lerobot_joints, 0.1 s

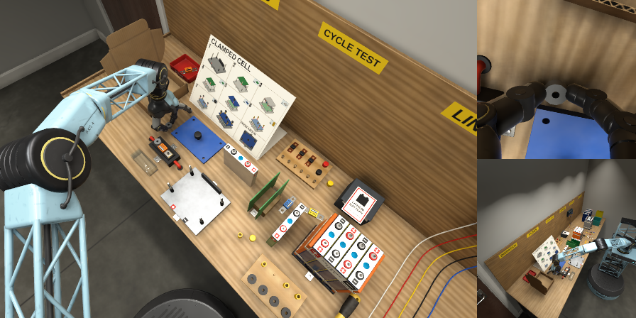R joints 32 67 -29 58 30 62 18, 685 -618 806, 0 1 -100, 21 -98 -1, 19, tips 0 -23 175, 30 104 171, 0 19 178, -30 104 172. Torso joints 470. Base. Camera 71 -358 1712, 29 -35 -89, -71 -70 4
{"j1.pos": 31.6, "j2.pos": 67.0, "j3.pos": -29.0, "j4.pos": 58.2, "j5.pos": 30.5, "j6.pos": 61.9, "j7.pos": 18.5, "grip.pos": 13, "thumb_x.pos": 0.0, "thumb_y.pos": -23.2, "thumb_z.pos": 175.2, "index_x.pos": 30.3, "index_y.pos": 104.5, "index_z.pos": 171.3, "middle_x.pos": 0.0, "middle_y.pos": 19.2, "middle_z.pos": 177.6, "ring_x.pos": -30.3, "ring_y.pos": 104.1, "ring_z.pos": 171.7, "t1.pos": 470.1, "forward.pos": 0.0, "left.pos": 0.0, "turn_left.pos": 0.0}

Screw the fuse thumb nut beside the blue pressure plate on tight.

{"j1.pos": 31.5, "j2.pos": 66.3, "j3.pos": -29.1, "j4.pos": 58.3, "j5.pos": 30.3, "j6.pos": 62.4, "j7.pos": 18.5, "grip.pos": 3, "thumb_x.pos": 0.0, "thumb_y.pos": -9.9, "thumb_z.pos": 170.6, "index_x.pos": 30.3, "index_y.pos": 95.5, "index_z.pos": 175.3, "middle_x.pos": 0.0, "middle_y.pos": -0.8, "middle_z.pos": 168.8, "ring_x.pos": -30.3, "ring_y.pos": 96.1, "ring_z.pos": 175.7, "t1.pos": 470.2, "forward.pos": 0.0, "left.pos": 0.0, "turn_left.pos": 0.0}
